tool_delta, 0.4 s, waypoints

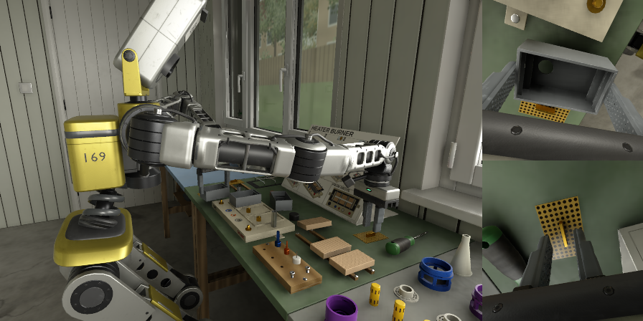R 365 361 719, -1 100 -1, -36 0 93, 26. L -103 347 1000, 0 100 0, -85 1 -53, 96. Base. Camera 398, 0 23 97, 100 1 0

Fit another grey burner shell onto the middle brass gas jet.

L533491455500501420494 B500500500
